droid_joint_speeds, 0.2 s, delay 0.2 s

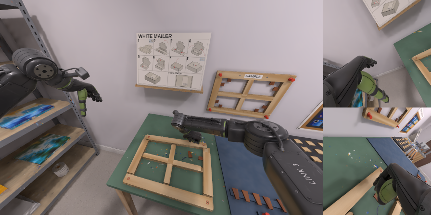R joints 87 17 -105 76 63 -98 137, 564 -151 60, 5 3 -100, 27 -96 -2, 0, tips 21 44 80, 17 48 125, 6 44 74, -10 40 66, -22 39 60. L joints 94 64 -61 103 76 -91 35, 502 331 337, 1 0 -100, -100 0 -1, 96, tips 15 12 123, 21 -106 124, 4 -106 125, -13 -107 122, -28 -104 102. Torso joints 401. Base. Camera 112 6 591, 84 4 -54, 5 -100 0

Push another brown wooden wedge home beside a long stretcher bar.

[-0.10, -0.07, -0.04, -0.21, -0.10, 0.20, -0.23, 1.00, 0.000, 0.000, 0.000, 0.000, 0.000, 0.000, 0.000, 0.000, 0.000, 0.000, 0.000, 0.000, 0.000, 0.000, 0.000, 0.00, 0.00, 0.00, 0.01, 0.00, 0.00, 0.00, 0.00, 0.000, 0.000, 0.000, 0.000, 0.000, 0.000, 0.000, 0.000, 0.000, 0.000, 0.000, 0.000, 0.000, 0.000, 0.000, 0.000, 0.000, 0.000, 0.00]
